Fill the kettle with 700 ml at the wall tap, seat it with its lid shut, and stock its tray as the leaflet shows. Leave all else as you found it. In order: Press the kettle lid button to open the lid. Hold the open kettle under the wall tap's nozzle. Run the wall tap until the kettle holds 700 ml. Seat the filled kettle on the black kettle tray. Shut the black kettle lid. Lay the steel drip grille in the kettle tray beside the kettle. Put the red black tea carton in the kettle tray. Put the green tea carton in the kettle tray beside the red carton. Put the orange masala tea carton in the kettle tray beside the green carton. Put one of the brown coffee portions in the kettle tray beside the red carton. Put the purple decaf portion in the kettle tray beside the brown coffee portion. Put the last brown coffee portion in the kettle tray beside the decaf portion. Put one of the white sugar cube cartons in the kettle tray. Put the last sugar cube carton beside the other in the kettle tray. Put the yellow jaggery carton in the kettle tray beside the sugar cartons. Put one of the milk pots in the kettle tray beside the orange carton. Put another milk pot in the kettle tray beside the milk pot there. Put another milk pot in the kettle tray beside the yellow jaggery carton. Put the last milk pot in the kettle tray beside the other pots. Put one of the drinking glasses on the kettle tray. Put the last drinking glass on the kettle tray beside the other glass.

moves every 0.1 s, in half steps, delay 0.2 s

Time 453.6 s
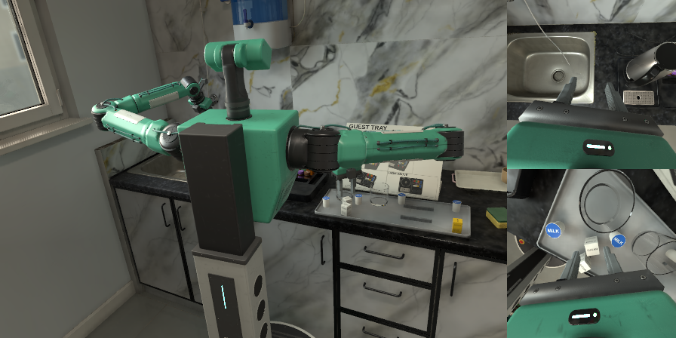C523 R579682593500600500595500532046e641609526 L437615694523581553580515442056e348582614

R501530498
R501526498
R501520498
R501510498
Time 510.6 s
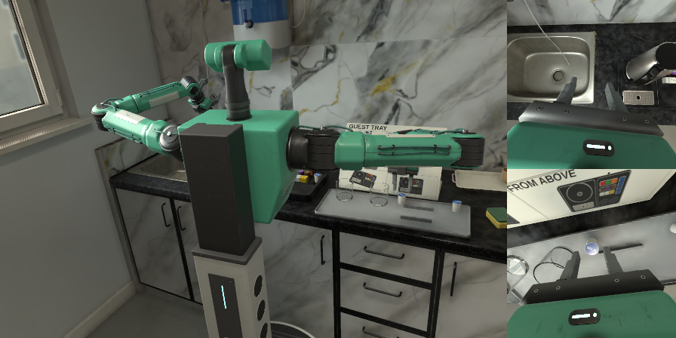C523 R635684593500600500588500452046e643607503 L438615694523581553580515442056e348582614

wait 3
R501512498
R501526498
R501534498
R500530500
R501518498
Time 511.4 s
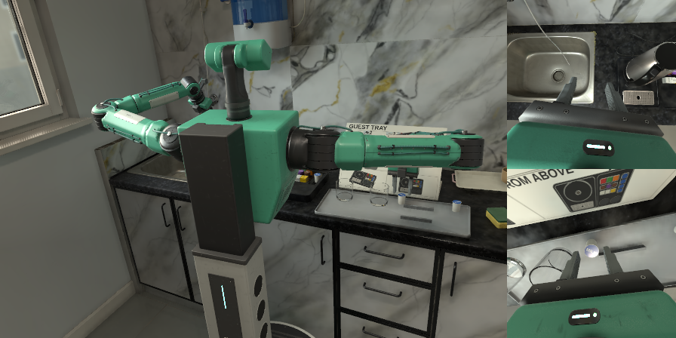C523 R635687593500600500588500452046e643607503 L438615694523581553580515442056e348582614

hold
hold
R498498499501500498481
hold
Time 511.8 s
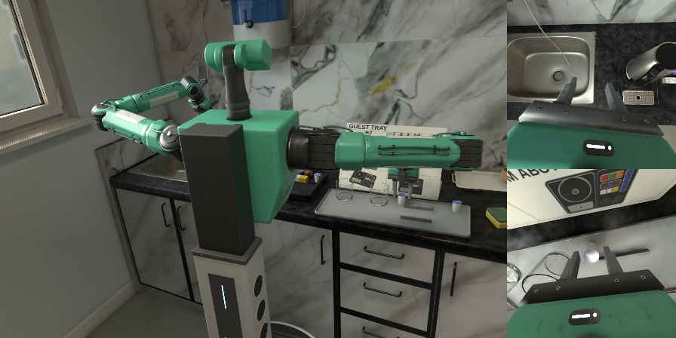C523 R635691593500600500588500452046e642609504 L438615694523581553580515442056e348582614

hold
hold
hold
R499498497500500500497
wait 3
R498476499
R498450499
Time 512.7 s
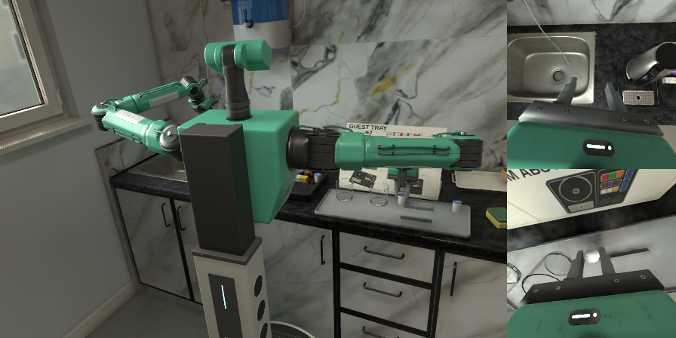C523 R635691593501600500588499452029e642609504 L438615694523581553580515442056e348582614

R500416500e501476490
R496398499e501472490
R478396513e502472505
R456414529
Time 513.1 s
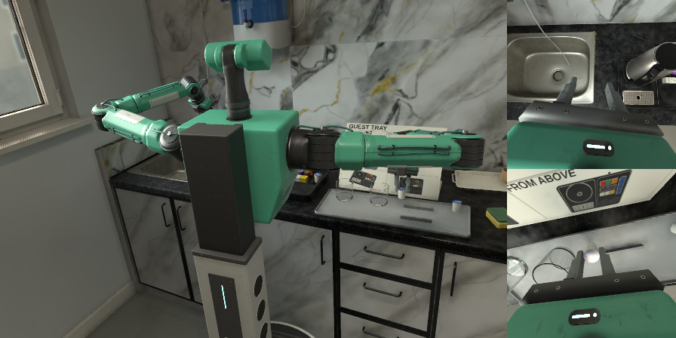C523 R635682593501600500588499452029e643606502 L438615694523581553580515442056e348582614

R431446550
R415480561
R406502566
R406504566e490508594
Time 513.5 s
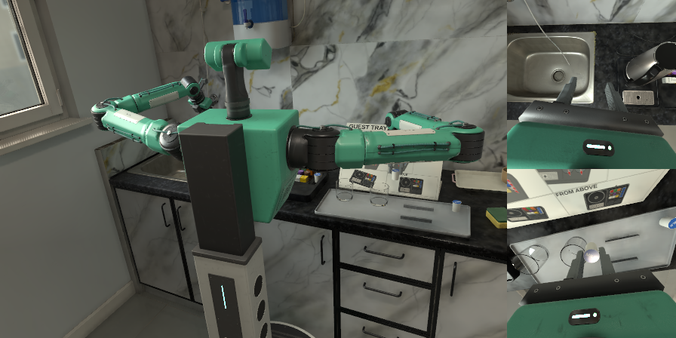C523 R627664599501600500588499452029e643602507 L438615694523581553580515442056e348582614

R405504564e485504595
R407504564501500503500e479508594
R406504566e472510601
R407504564e469506597
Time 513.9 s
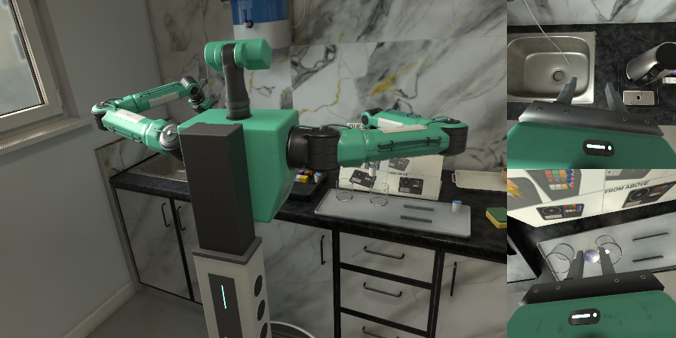C523 R608665613501600500588499452029e641604526 L438616694523581553580515442056e348582614

R407506564
R408502567
R407504564
R408504563
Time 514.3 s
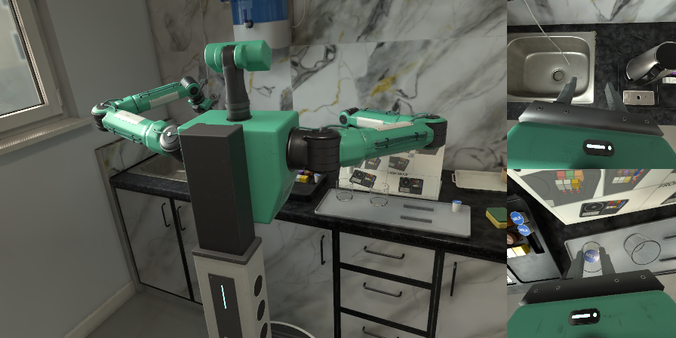C523 R590666625500600500588500452029e635605547 L437616694523581553580515442056e348583614

R408504563e438508590
R409508563e432506588
R420528556e435518574
R435552545e444530556
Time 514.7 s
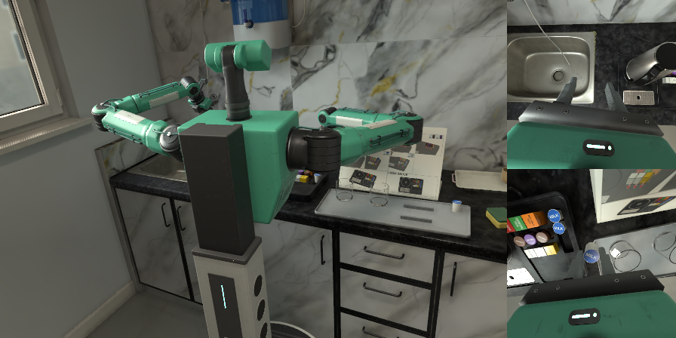C523 R571667639500600499588500452029e623608566 L437615694523581553580515442056e347582614

R464560523
R489554507
R503532497
hold
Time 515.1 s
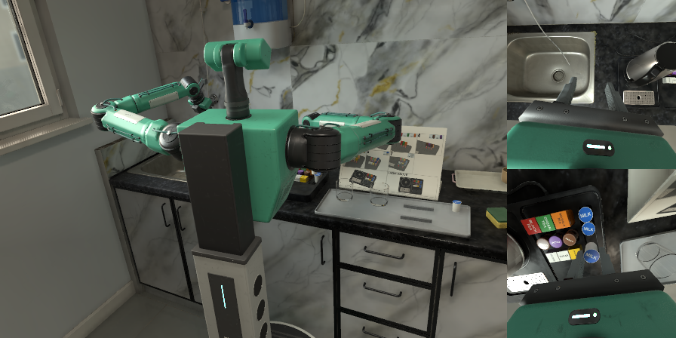C523 R555675651500600499588500452029e612612578 L437616695523581553580515442056e347582614

hold
hold
hold
hold
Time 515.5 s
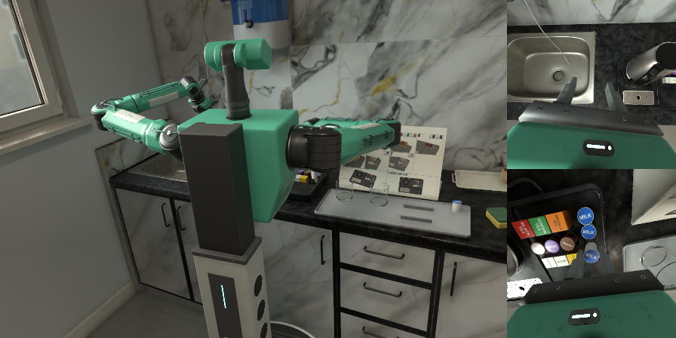C523 R555681651500600500588500452029e612615578 L437615694523581553580515442056e347582614

R503498497
R503498497
hold
hold
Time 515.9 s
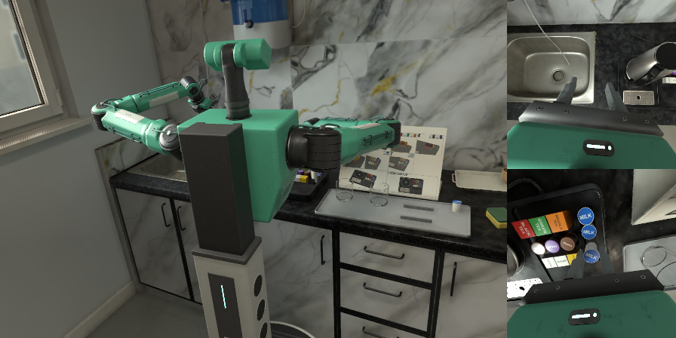C523 R555681651500600500588500452029e612615578 L437616694523581553580515442056e347582614

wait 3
R503502499
R503506499
R504510501
R504510501
R503514499
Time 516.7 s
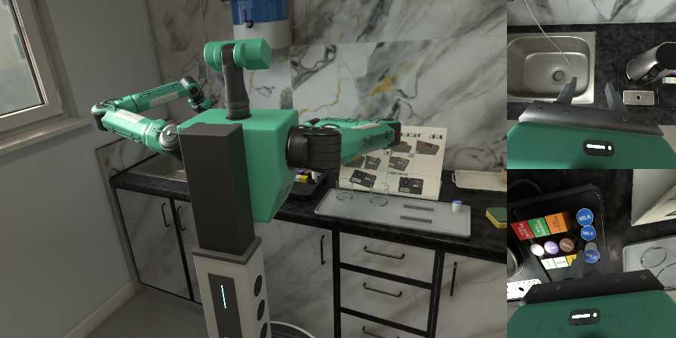C523 R555681651500600500588500452029e612615578 L437616694523581553580515442056e347582614

R501518498
R501524498
R501524498
R501522498
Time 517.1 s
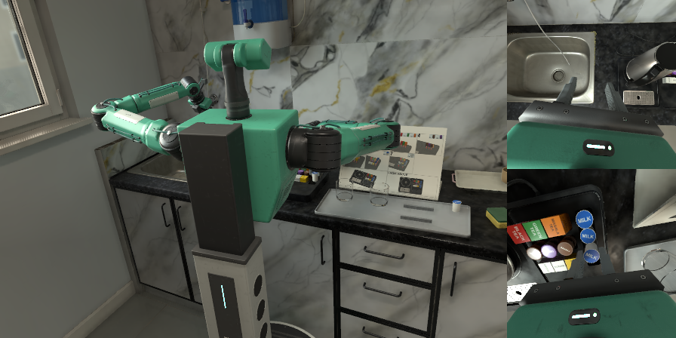C523 R556685652500600500588500452029e611617578 L437616694523581553580515442056e347582614

R503518499
R503510499
hold
hold
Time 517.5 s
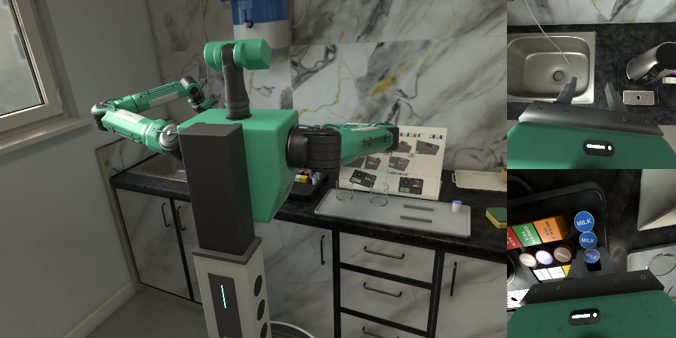C523 R556690652500600500588500452029e610619578 L437616694523581553580515442056e347582614

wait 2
R501500496500500500505
hold
R501500498
hold
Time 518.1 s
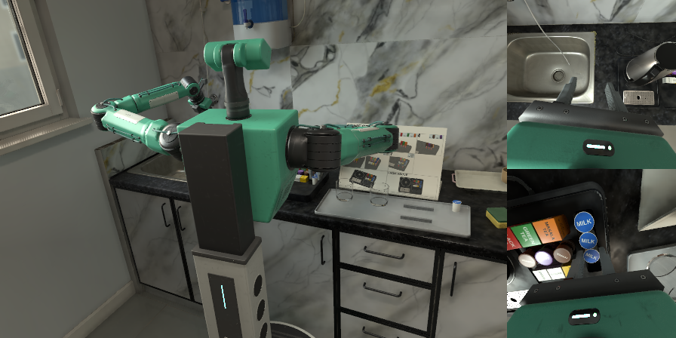C523 R556690652500600500588500452034e610620578 L437616694523581553580515442056e347582614

R501486498
R501464496e503478503
R504432495e511462500
R509406493e513454498
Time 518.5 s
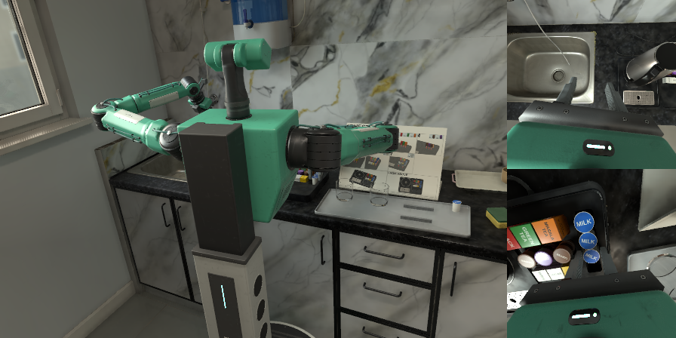C523 R556690652500600500588500452034e610619578 L437616694523581553580515442056e347582614

R528406480e528458480
R557430461e545466459
R582466442e560480434
R593490436e562492422
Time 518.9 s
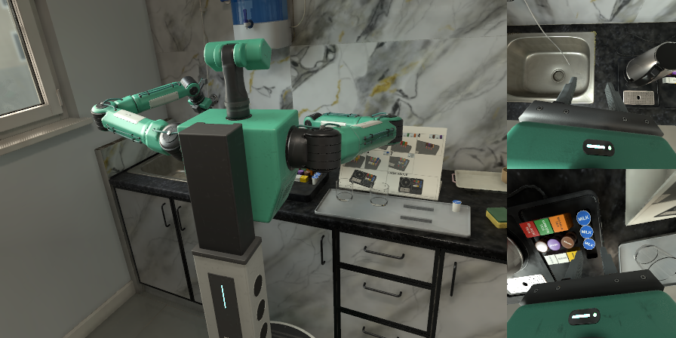C523 R558673650500600500588500452034e614611576 L437616694523581553580515442056e347582614

R596504433500500500512e557500418
R598506433e551502416
R596508434e545500416
R596508434e542496413
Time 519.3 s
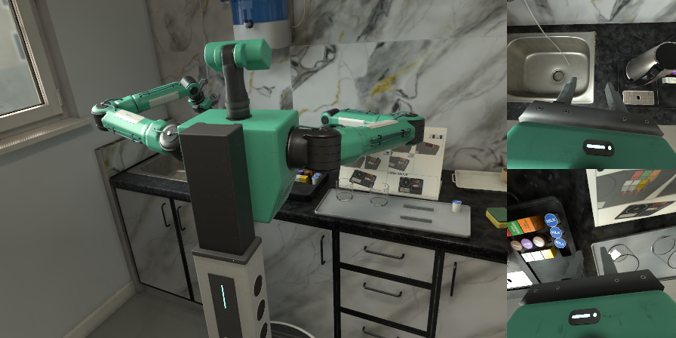C523 R576670638500600500588500452042e627608560 L438615694523581553580515442056e347582614

R596508433e538492412
R596508433
R598506433
R596506434
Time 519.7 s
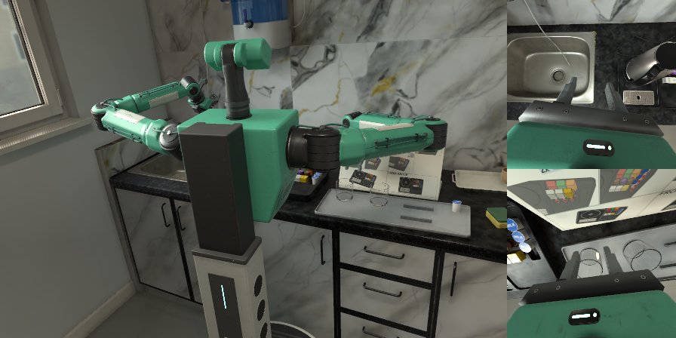C523 R596671625500600500588500452046e637607541 L437616694523581553580515442056e347582614

R596508433
R596508433
R596506433e508490424
R596506434e505486434
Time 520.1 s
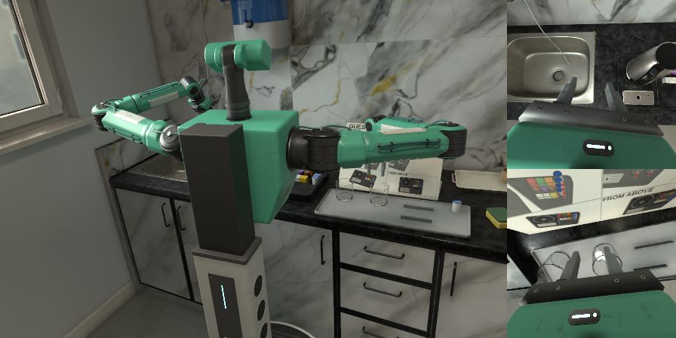C523 R616673611500600500588501452046e642607522 L438615694523581553580515442056e348583614

R595506436
R594508434
R596508433
R596506434
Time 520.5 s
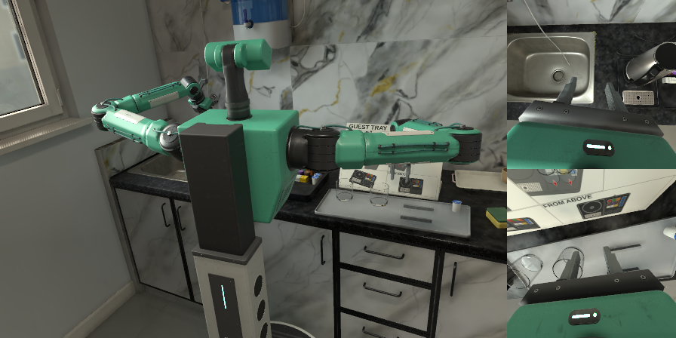C523 R637675598499600500588501452046e643604506 L438615694523581553580515442056e348582614

R596506434
R594506434
R594508434
R593510436
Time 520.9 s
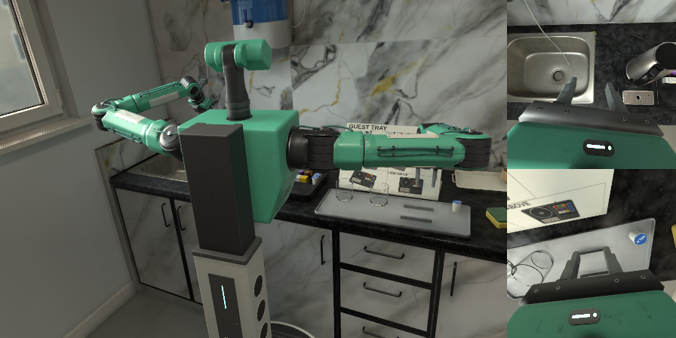C523 R657677584499600500588501452046e642604494 L438615694523581553580515442056e348582614

R576520447e498494487
R548530466
R522528485
hold
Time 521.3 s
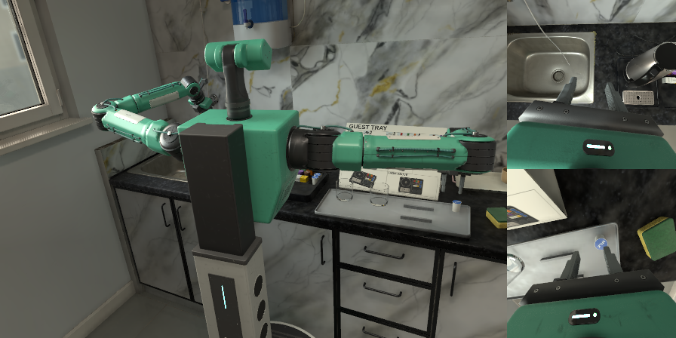C523 R674679573499600500588501452046e641603488 L438615694523581553580515442056e348582614

R499502497
hold
hold
hold
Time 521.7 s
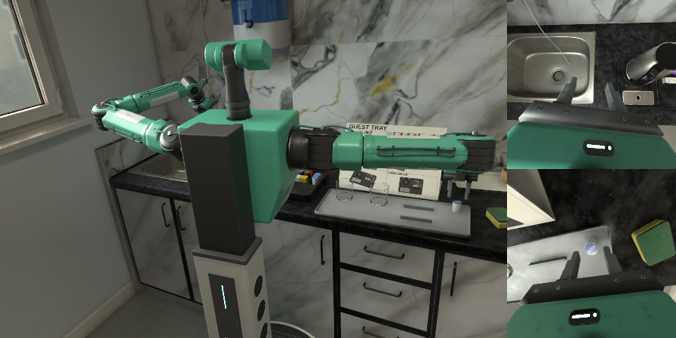C523 R679684570500600500588501452046e641603488 L438615694523581553580515442056e348582614

hold
R496498501
hold
hold
hold
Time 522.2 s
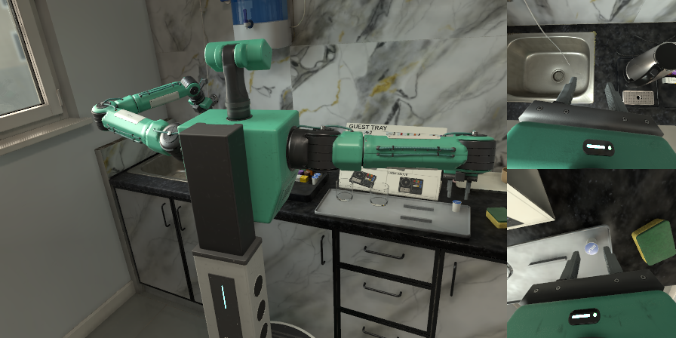C523 R679684570500600500588500452046e641603488 L438615694523581553580515442056e348582614

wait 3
R500512500
R503526499498500499500
R503534499
R500530500
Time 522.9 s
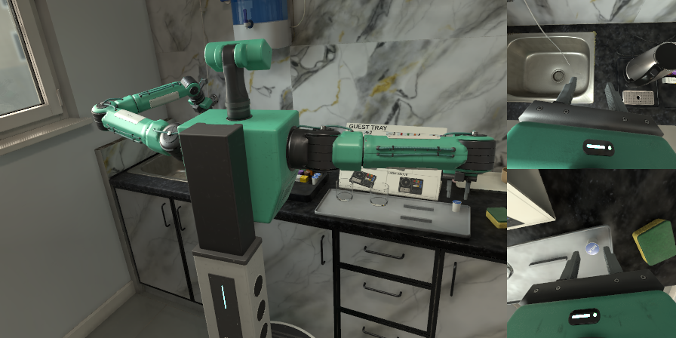C523 R678685570500600500588500452046e641603488 L438615694523581553580515442056e348582614

R498518499
hold
R499498497
R499498497500500500481
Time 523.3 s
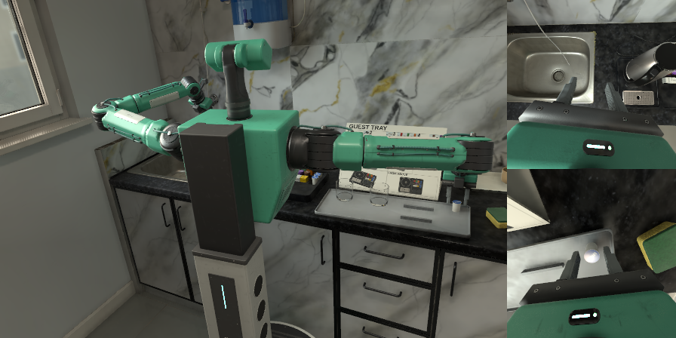C523 R679691570500600499588500452046e641605491 L438615694523581553580515442056e348582614

hold
hold
hold
hold
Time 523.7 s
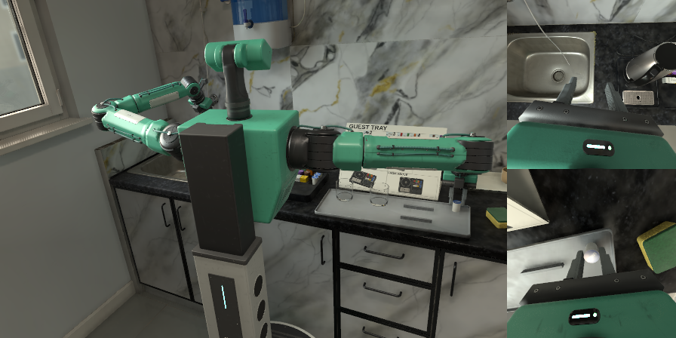C523 R679691570500600499588500452029e641605491 L438615694523581553580515442056e348582614

R498498499501500498497
hold
hold
hold
R499476497
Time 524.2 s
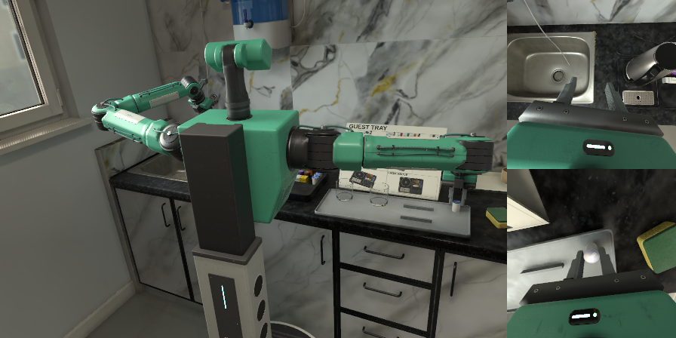C523 R679691570501600500588499452029e641605490 L438615694523581553580515442056e348582614

R498450499
R490420505
R474408514
R445424529
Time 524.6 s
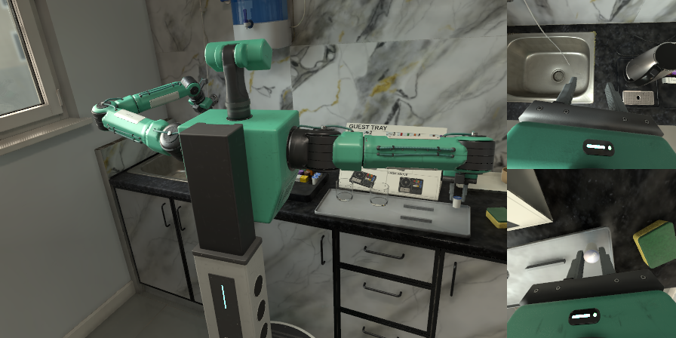C523 R679687570501600500588499452029e641604489 L438615694523581553580515442056e348582614

R418452545
R404476555
R402486554e507496534
R399490555
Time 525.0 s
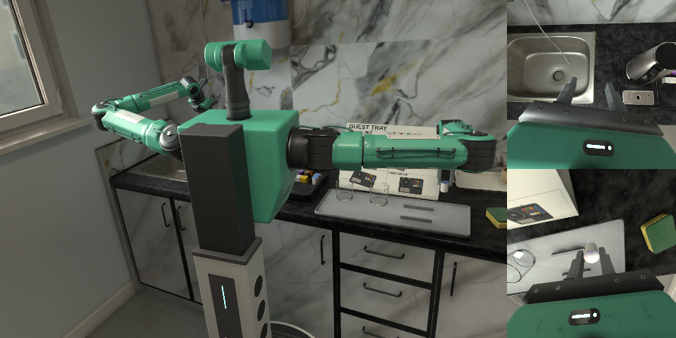C523 R666671577501600500588499452029e641602488 L438615694523581553580515442056e348582614

R399488557
R399492557501500503500
R401490556
R402490554
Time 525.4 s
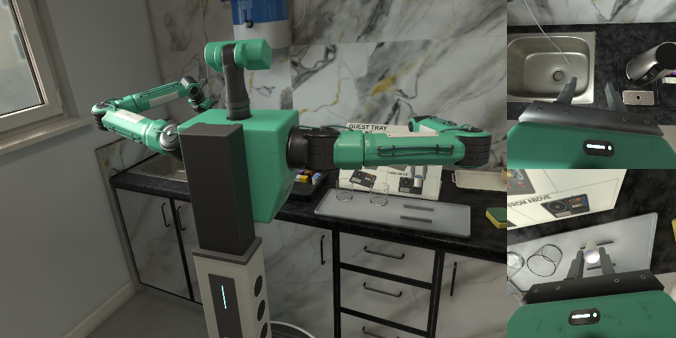C523 R646669589501600499588499452029e642602496 L438615694523581553580515442056e348582614

R399490555
R399490555e498504576
R399490555e494502581
R401488556e491504584
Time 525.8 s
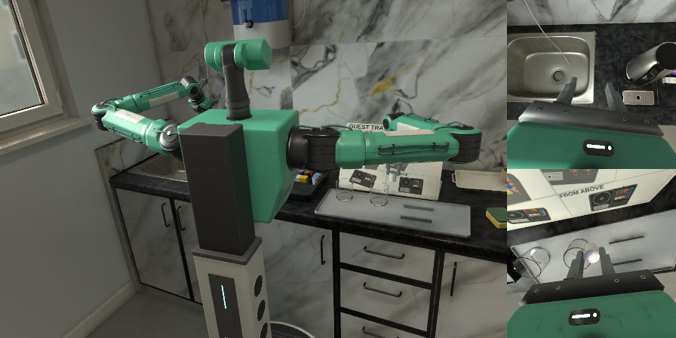C523 R628668600500600500588500452029e643604508 L438615694523581553580515442056e348582614

R399490555e487502591
R399490555
R399488555
R399490555
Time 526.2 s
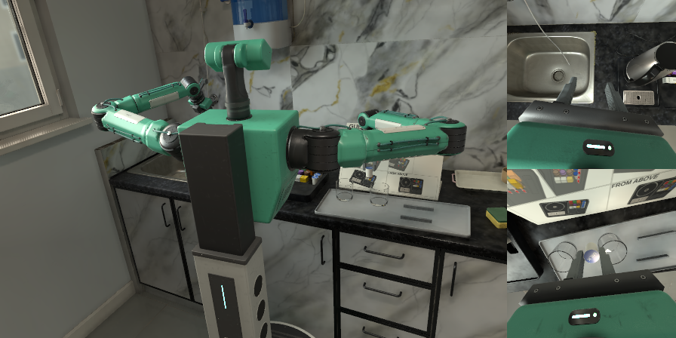C523 R604666613500600500588500452029e641604525 L438616694523581553580515442056e347582614

R402490554
R402490554e460500594
R399490555e453498596
R401490556e447500594
